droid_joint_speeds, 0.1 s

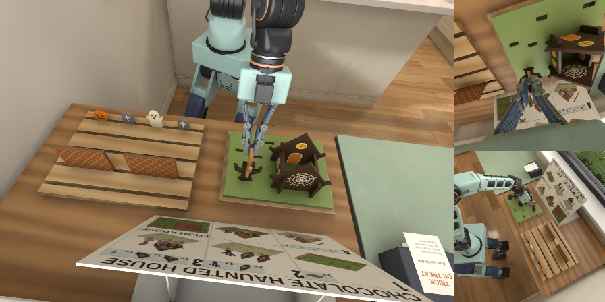R joints -17 14 21 116 -19 33 30, 445 273 117, 31 12 -94, -36 93 1, 7. Torso joints 328. Camera 772 340 545, -54 -21 -81, -45 89 7

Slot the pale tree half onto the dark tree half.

[-0.02, 0.04, -0.02, 0.02, -0.05, -0.06, 0.04, 1.00, 0.000]
